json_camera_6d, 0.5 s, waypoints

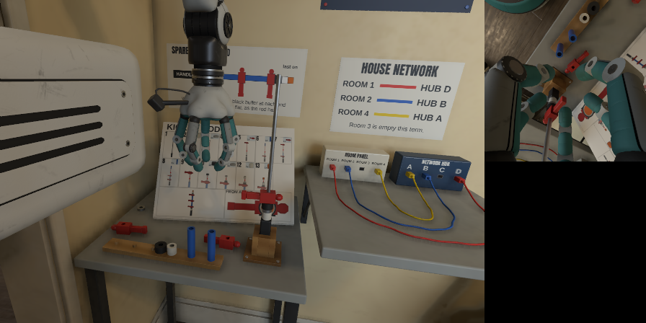R -72 -3 546, -5 95 31, 40 -27 88, 50, tips 0 -33 146, 32 -10 146, 19 26 146, -19 27 147, -30 -10 146. Base. Camera 422, 5 -95 -31
{"arm": {"position": [-0.072, -0.003, 0.546], "rotation": [-0.916, -0.165, 0.366, 0.399, -0.269, 0.877], "gripper": 0.050, "thumb": [0.000, -0.033, 0.146], "index": [0.032, -0.010, 0.146], "middle": [0.019, 0.026, 0.146], "ring": [-0.019, 0.027, 0.147], "little": [-0.030, -0.010, 0.146]}, "base": [0.000, 0.000, 0.000]}

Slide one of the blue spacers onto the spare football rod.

{"arm": {"position": [-0.113, 0.097, 0.576], "rotation": [-0.903, -0.180, 0.391, 0.427, -0.264, 0.865], "gripper": 0.050, "thumb": [0.000, -0.033, 0.146], "index": [0.032, -0.010, 0.146], "middle": [0.019, 0.027, 0.147], "ring": [-0.019, 0.027, 0.147], "little": [-0.030, -0.010, 0.146]}, "base": [0.000, 0.000, 0.000]}
